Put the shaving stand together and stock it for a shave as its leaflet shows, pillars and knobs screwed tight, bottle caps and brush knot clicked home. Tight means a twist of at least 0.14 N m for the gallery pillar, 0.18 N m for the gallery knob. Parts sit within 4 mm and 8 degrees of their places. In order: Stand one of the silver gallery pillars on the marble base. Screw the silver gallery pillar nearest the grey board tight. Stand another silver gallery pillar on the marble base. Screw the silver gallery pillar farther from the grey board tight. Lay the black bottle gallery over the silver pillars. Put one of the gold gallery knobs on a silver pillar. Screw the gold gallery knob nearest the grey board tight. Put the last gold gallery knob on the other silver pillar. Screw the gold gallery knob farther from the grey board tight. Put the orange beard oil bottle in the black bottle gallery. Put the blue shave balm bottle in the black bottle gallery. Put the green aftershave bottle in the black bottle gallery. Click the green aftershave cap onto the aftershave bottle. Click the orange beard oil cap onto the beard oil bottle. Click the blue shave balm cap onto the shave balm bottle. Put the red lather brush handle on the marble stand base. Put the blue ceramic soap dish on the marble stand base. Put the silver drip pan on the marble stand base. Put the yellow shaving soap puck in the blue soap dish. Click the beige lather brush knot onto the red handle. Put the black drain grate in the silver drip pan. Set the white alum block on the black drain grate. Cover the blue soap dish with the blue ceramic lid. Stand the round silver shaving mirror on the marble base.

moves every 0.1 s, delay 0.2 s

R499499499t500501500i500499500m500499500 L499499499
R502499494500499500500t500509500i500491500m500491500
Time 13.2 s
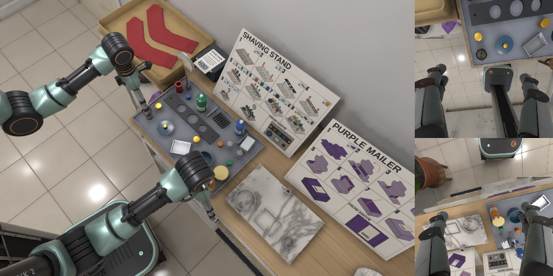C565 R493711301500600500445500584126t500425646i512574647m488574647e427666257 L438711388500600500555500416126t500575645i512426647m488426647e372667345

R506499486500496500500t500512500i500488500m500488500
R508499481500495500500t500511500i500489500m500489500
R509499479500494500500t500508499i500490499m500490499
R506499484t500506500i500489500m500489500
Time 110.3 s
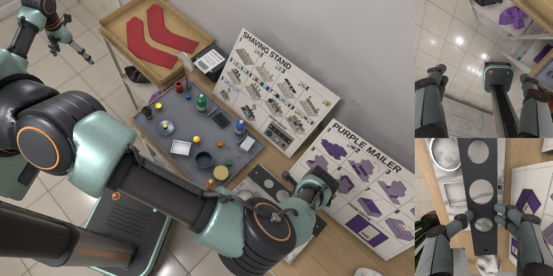C565 R568726298501600501573498569036t500473645i512526647m488527646e518616262 L372711433500600500595500468126t500575645i512426647m488426647e346667359

hold
R499502498503501503500
R499505496506501506500
R499504497
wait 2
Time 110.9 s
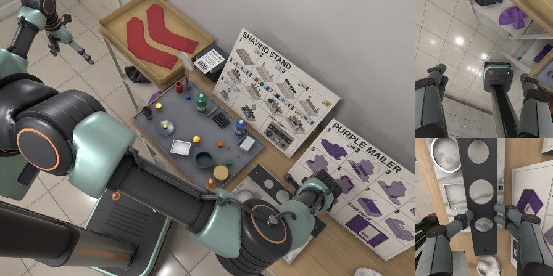C565 R568728297496600506573499568036t500473645i512526647m488527646e516620262 L372711433500600500595500468126t500575645i512426647m488426647e346667359

hold
hold
hold
hold
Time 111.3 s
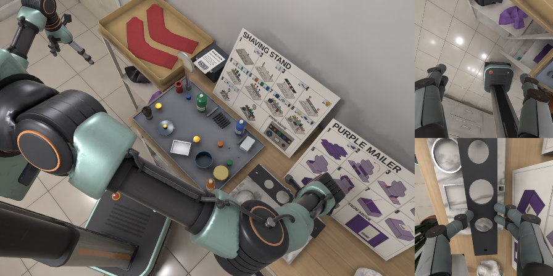C565 R568728297496600507573498568036t500473645i512526647m488527646e516620262 L372711433500600500595500468126t500575645i512426647m488426647e346667359

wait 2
R499502499501500500500
R499505500
R499506500
R499505499500499500500
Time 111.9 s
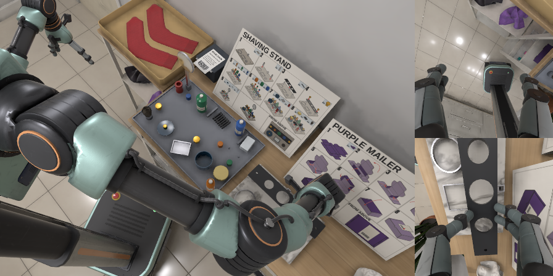C565 R568730297496600507573498568036t500473645i512526647m488527646e515623262 L372711433500600500595500468126t500575645i512426647m488426647e346667359

R499505500
R499504499
R499504499
R499504499
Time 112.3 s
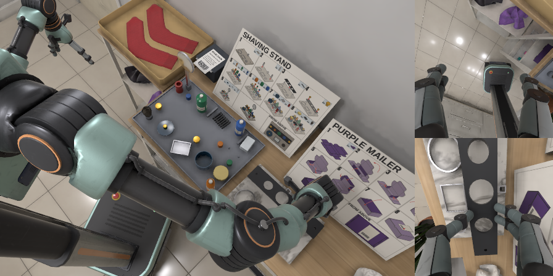C565 R568732297495600507573498569036t500473645i512526647m488527646e514627263 L372711433500600500595500468126t500575645i512426647m488426647e346667359

R498505500
R499505500
R499504499
R498503500
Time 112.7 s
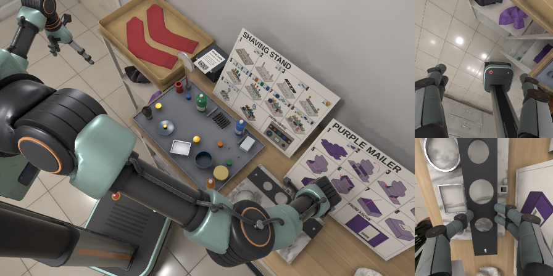C565 R568735297496600507573498569036t500473645i512526647m488527646e512630265 L372711433500600500595500468126t500575645i512426647m488426647e346667359

R498501499
hold
hold
Rt500524491i500479493m500483495
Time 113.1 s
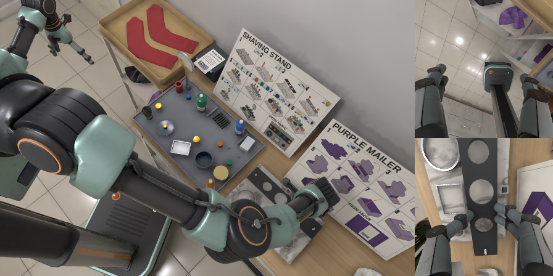C565 R568736298496600507573498569036t500473645i512526647m488527646e512631265 L372711433500600500595500468126t500575645i512426647m488426647e346667359

Rt500512496i500490497m500492498
Rt500499499i500502499m500502500
Rt500493501i500506500m500506501
Rt500492501i500507500m500506501
Rt500491501m500507501
Ri500502500m500505501
Rt500496500m500502500
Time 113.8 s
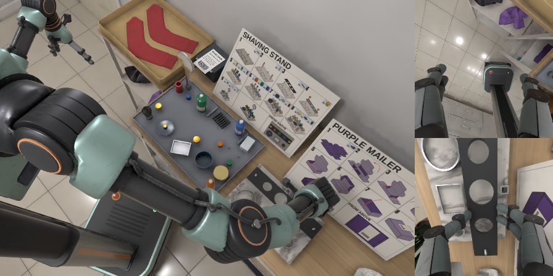C565 R568736297496600507573498569049t500467646i512532647m488532647e512631265 L372711433500600500595500468126t500575645i512426647m488426647e346667359

R498493501t500499500m500499500
R496483503500498500500t500502500
R489475509500494499500t500505500i500495500m500495500
R478475520500490499500t500505500m500495500
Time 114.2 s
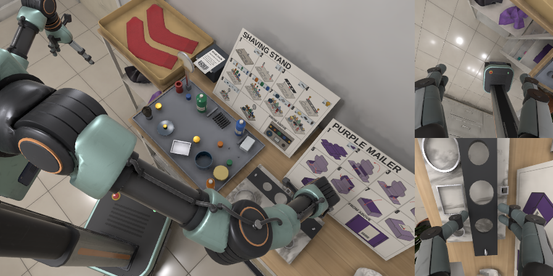C565 R568733298496600507572498569052t500464646i512533647m488534647e513628264 L372711433500600500595500468126t500575645i512426647m488426647e346667359

R466480530500486500500t500505500i500495500m500495500
R460487537499482500500t500501500i500499500m500499500
R458493539499479500500t500507499i500495499m500495499
R458497539500477500500t500503500i500499500m500498500
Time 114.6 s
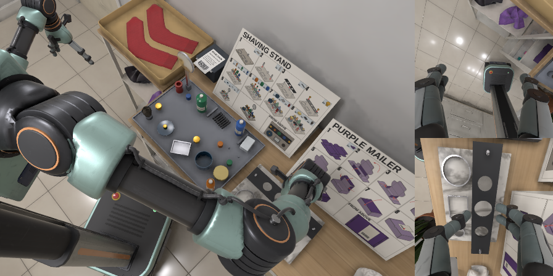C565 R556726310496600505557498582042t500469646i512528647m488529647e518615262 L372711432500600500595500468126t500575645i512426647m488426647e346667359

R459500538500476500500t500506499i500495499m500495499
R459502539500474499500t500499500i500501500m500500501
R459503539500473499500t500499500m500501500
R460503538500474499500
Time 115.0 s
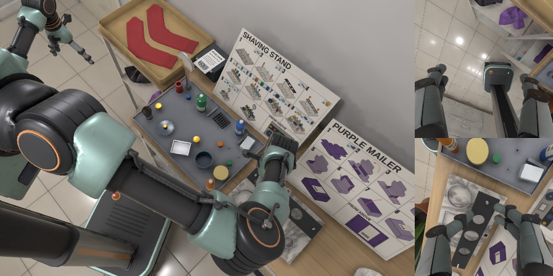C565 R538726326495600503525498597034t500474645i512525646m488525646e512628262 L372711432500600500595500468126t500575645i512426647m488426647e346667359

R459504539500473498500
R460506538500474498500
R459507538500476499500
R458507539500477499500
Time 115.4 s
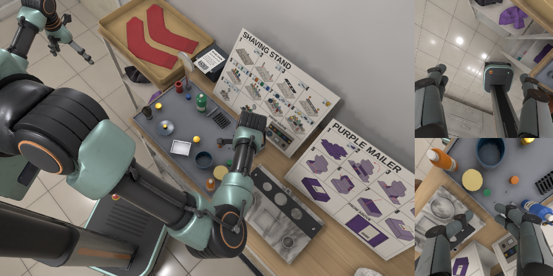C565 R522728343496600501486499599037t500472645i512527646m488527646e499648269 L372711433500600500595500468126t500575645i512426647m488426647e346667359

R458508539500478499500
R458509539500480499500
R462508536500485499500
R469507529500489499500
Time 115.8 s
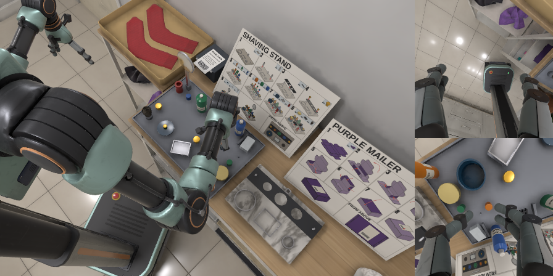C565 R505732359497600500456499590038t500472645i512527646m488527646e480665285 L372711433500600500595500468126t500575645i512426647m488426647e347667359

R480504517501494499500
R490502507
hold
R501499498500500500500
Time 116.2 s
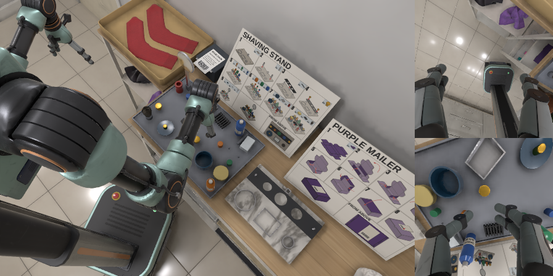C565 R495734368498600500446499584038t500472645i512527646m488527646e470669293 L372711433500600500595500468126t500575645i512426647m488426647e346667359

hold
hold
R499499500
B500502500
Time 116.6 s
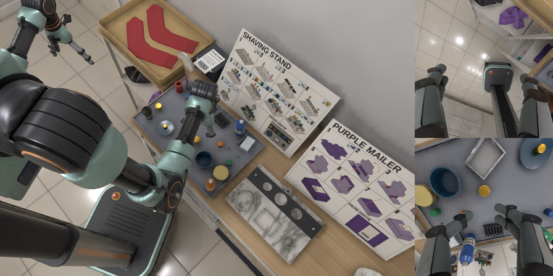C565 R496734368498600500446499584038t500472645i512527646m488527646e470669293 L372711433500600500595500468126t500575645i512426647m488426647e346667359

B501510500
B503525500
B505540500
B505547501
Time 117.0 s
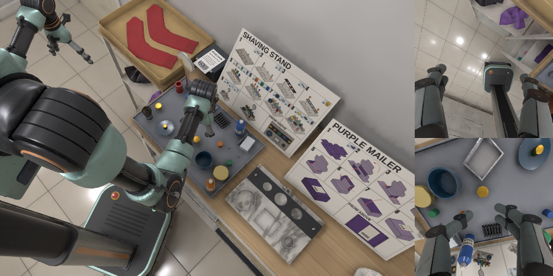C565 R493735369497600500446499584038t500472645i512527646m488527646e466669295 L369710434499600500595501468126t500575645i512426647m488426647e342667361

B505546501
B504535501
B502520500
hold
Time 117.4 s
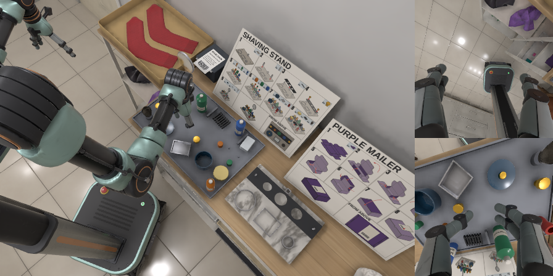C565 R473734379499600499446500584038t500472645i512527646m488527646e449669304 L349712444501600500595499468126t500575645i512426647m488426647e325667368

hold
hold
hold
hold
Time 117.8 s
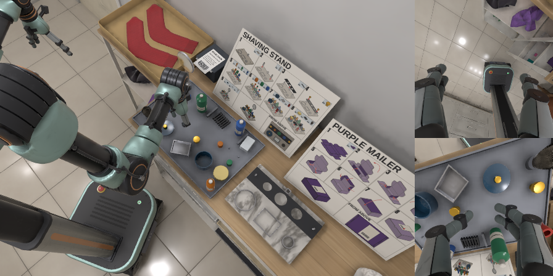C565 R475735378498600500446499584038t500472645i512527646m488527646e448669304 L351710442500600500595500468126t500575645i512426647m488426647e325667369

hold
hold
hold
hold
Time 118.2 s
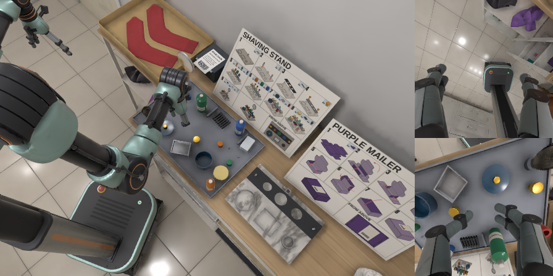C565 R473734379498600500446499584038t500472645i512527646m488527646e448669304 L349711443500600500595500468126t500575645i512426647m488426647e324667369

hold
R489498509500496500500
R478498520500492499500
R467498530500485499500
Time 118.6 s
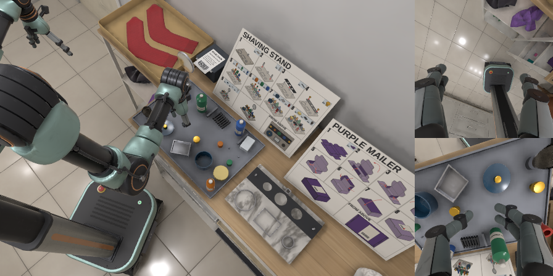C565 R473734380498600500445499583038t500472645i512527646m488527646e447669305 L350711443500600500595500468126t500575645i512426647m488426647e324667369

R463500534500479499500
R461504537501476499500
R464509534501478499500
R474513524501484499500
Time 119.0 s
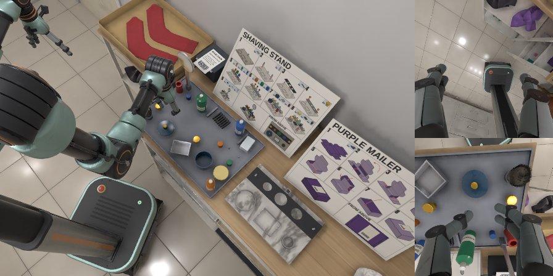C565 R458735394499600500424500565038t500472645i512527646m488527646e432670319 L350711443500600500595500468126t500575645i512426647m488426647e324667369

R484515514501491500500
R493510505501496500500
hold
R500499499500500500500
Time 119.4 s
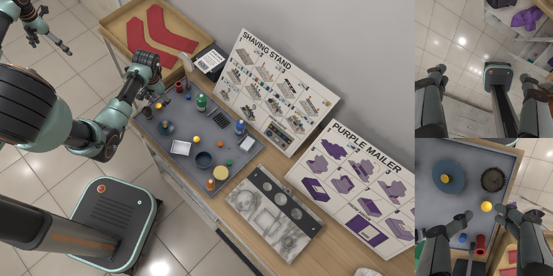C565 R450741401500600500414500552038t500472645i512527646m488527646e427669326 L350711443500600500595500468126t500575645i512426647m488426647e324667369

hold
hold
hold
hold
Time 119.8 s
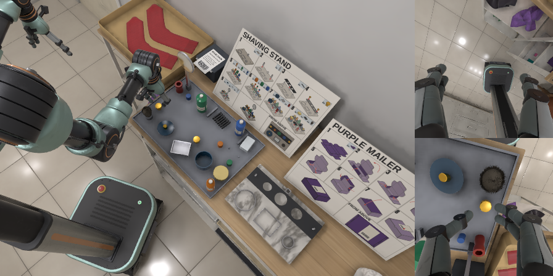C565 R450741401500600500414500552038t500472645i512527646m488527646e427669326 L350711443500600500595500468126t500575645i512426647m488426647e324667369

R501500498
hold
hold
hold
hold
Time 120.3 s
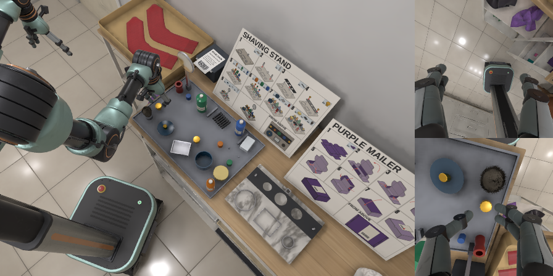C565 R450741401500600500414500552038t500472645i512527646m488527646e427669326 L350711443500600500595500468126t500575645i512426647m488426647e324667369

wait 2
R498507500
R497515500
R497518500
R499516500
R500511500
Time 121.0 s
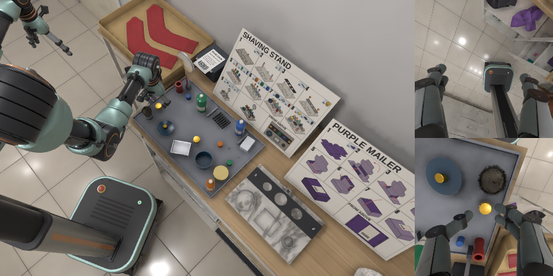C565 R450745401500600500414500552038t500472645i512527646m488527646e427669327 L350711443500600500595500468126t500575645i512426647m488426647e324667369

R500505499
hold
hold
hold
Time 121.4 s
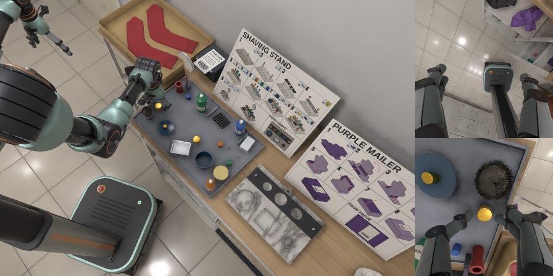C565 R449750402500600500414500552038t500472645i512527646m488527646e427668328 L350711443500600500595500468126t500575645i512426647m488426647e324667369

Rt500504500i500496500m500495500
hold
Rt500504500i500495500
Rt500504500i500496500m500495500
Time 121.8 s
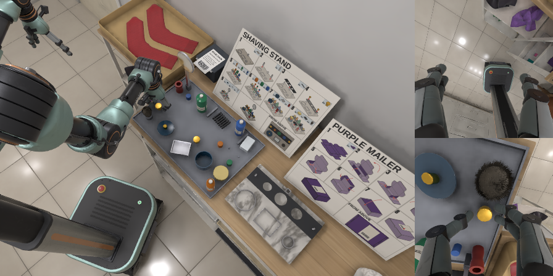C565 R449750402500600500414500552032t500475645i512524646m488524646e427668328 L350711443500600500595500468126t500575645i512426647m488426647e324667369

Rt500504500i500496500m500495500
Rt500504500i500496500m500495500
Rt500504500i500496500m500495500
Rt500504500i500496500m500495500
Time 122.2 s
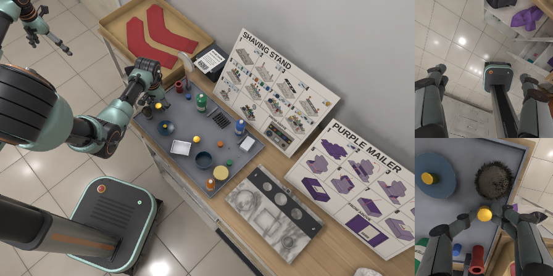C565 R449750402500600500414500552023t500479645i512520646m488519647e427668328 L350711443500600500595500468126t500575645i512426647m488426647e324667369

Rt500501500i500499500m500499500
Rt500510496i500493497m500493497
R500500499t500519491i500485494m500485494
Rt500526487i500480492m500480491
R501493499t500524488
R503481497500499499500
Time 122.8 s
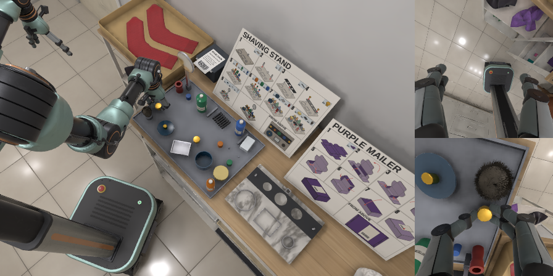C565 R449750402500600500414500552018t500482645i512517646m488517646e427668328 L350711443500600500595500468126t500575645i512426647m488426647e324667369

R510471490500496500500m500481492
R521468480500494500500
R533470471500491500500
R541474465500488500500
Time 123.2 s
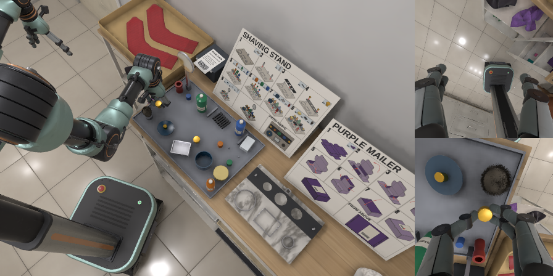C565 R452741399500600500413500548017t500483644i512517646m488516646e429670322 L350711443500600500595500468126t500575645i512426647m488426647e324667369

R546478461500486501500
R547482460500485501500
R546485460500484501500
R544487461500483501500
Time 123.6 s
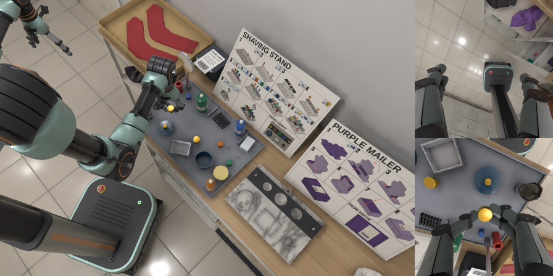C565 R470731385500600501405500532017t500483644i512517646m488516646e446669307 L350711443500600500595500468126t500575645i512426647m488426647e324667369

R546488460500482500500
R546490461500482500500
R546491461499481500500
R546492460499481501500
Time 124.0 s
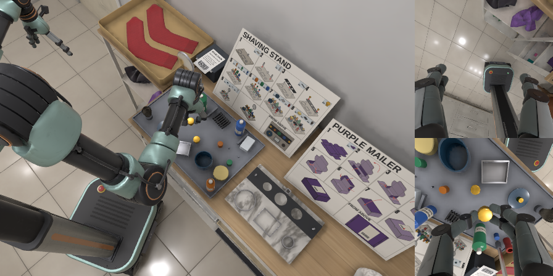C565 R489726368499600501400499508017t500483644i512517646m488516646e468659290 L350711443500600500595500468126t500575645i512426647m488426647e324667369

R545493461500483501500
R547493460500483500500
R546494460500484500500
R547496459500484500500
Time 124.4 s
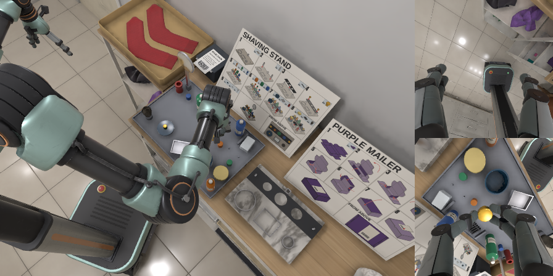C565 R509723352498600500402498481017t500483644i512517646m488516646e485640279 L350711443500600500595500468126t500575645i512426647m488426647e324667369

R547497459500486500500
R546499459500488500500
R541501464500490500500
R530504473500493500500
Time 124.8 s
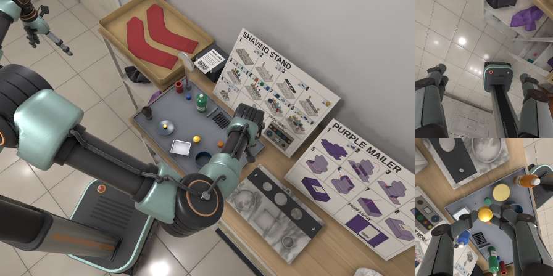C565 R530722335498600499408497460017t500483644i512517646m488516646e493625276 L350711443500600500595500468126t500575645i512426647m488426647e324667369

R519504482
R507502492
hold
Rt500523490i500480492
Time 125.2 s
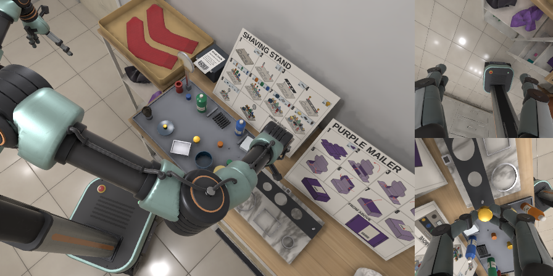C565 R542724325497600499412497453017t500483644i512517646m488516646e493626277 L350711443500600500595500468126t500575645i512426647m488426647e324667369

hold
hold
hold
R497498500
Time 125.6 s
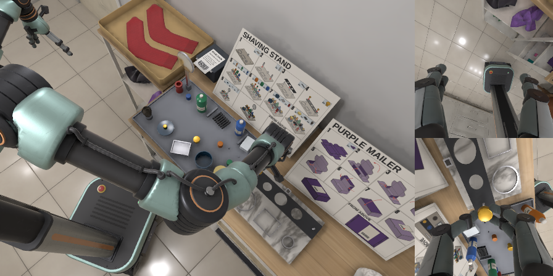C565 R542724325498600499412497453017t500483644i512517646m488516646e493626277 L350711443500600500595500468126t500575645i512426647m488426647e324667369

R497498500500499500500
hold
hold
hold
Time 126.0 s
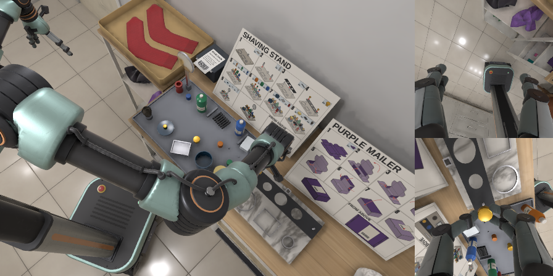C565 R542724325497600499412497452017t500483645i512517646m488516646e493626277 L350711443500600500595500468126t500575645i512426647m488426647e324667369

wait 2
R500506500
R500513501499500500500
R499513501
R499508500499500499500
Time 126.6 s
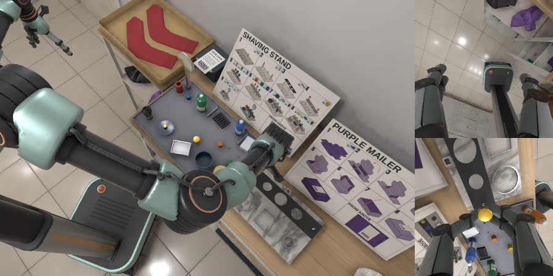C565 R542727325497600498412497452017t500483645i512517646m488516646e492630279 L350711443500600500595500468126t500575645i512426647m488426647e324667369

R499506499
R499505499
R499504499
R498504499
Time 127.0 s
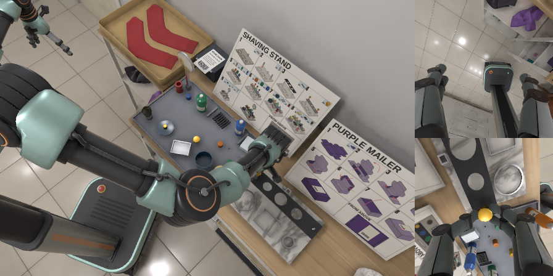C565 R542731325498600497412497452017t500483645i512517646m488516646e490634281 L350711443500600500595500468126t500575645i512426647m488426647e324667369

hold
R499500499
hold
hold
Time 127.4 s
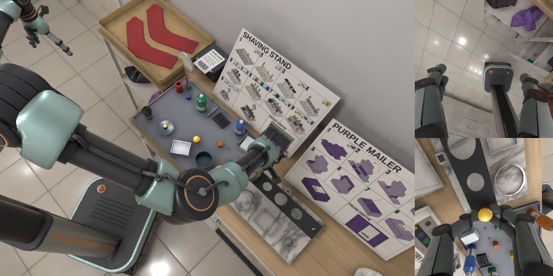C565 R542732325498600497412497452017t500483645i512517646m488516646e489636282 L350711443500600500595500468126t500575645i512426647m488426647e324667369

R499499499500525500500
R500499498500550500500
R499500497500561500500
R499499497500560500500
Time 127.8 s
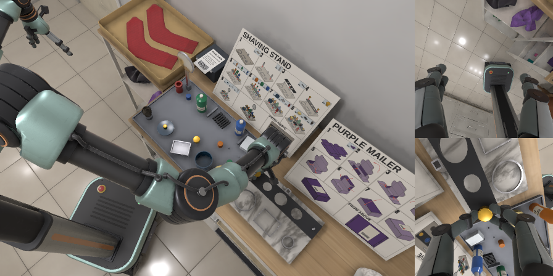C565 R542732325497600498401497485017t500483645i512517646m488516646e489636282 L350711443500600500595500468126t500575645i512426647m488426647e324667369

R498499497501559500500
R498499497501560500500
R498499497500557500500
R497499498500556500500
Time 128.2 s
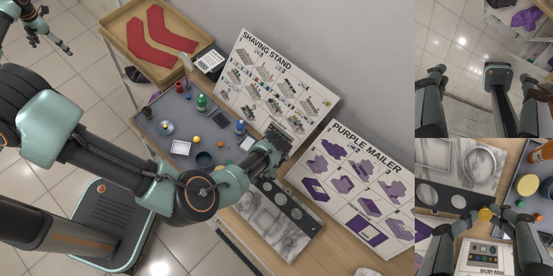C565 R542732325497600502424497565017t500483645i512517646m488516646e490634280 L350711443500600500595500468126t500575645i512426647m488426647e324667369

R497499498500555500500
R497499498500557500500
R496499498501555500500
R496499499501555500500
